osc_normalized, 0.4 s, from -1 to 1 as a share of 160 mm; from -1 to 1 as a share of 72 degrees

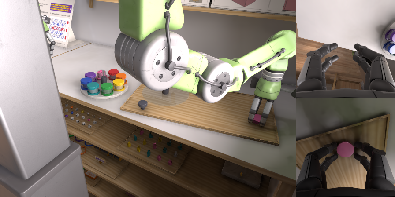R 488 -395 822, 0 0 -100, -100 7 0, 43, tips 18 -29 146, 18 30 146, -18 30 147, -18 -30 147. L 328 495 935, 0 0 -100, 23 -97 0, 40, tips 18 28 147, 18 -28 147, -18 -28 146, -18 28 147. Base. Camera -256 -385 1277, 74 43 -52, 51 -86 1

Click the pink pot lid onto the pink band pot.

[0.000, -0.004, -0.012, 0.000, 0.000, 0.000, 0.81, 0.000, 0.141, -0.059, 0.000, -0.198, -0.087, 0.000, -0.197, -0.087, 0.000, 0.200, -0.094, -0.001, 0.002, -0.001, 0.000, 0.000, 0.000, 0.36, 0.000, 0.000, 0.000, 0.000, 0.000, 0.000, 0.000, 0.000, 0.000, 0.000, 0.000, 0.000, 0.000, 0.000, 0.000]
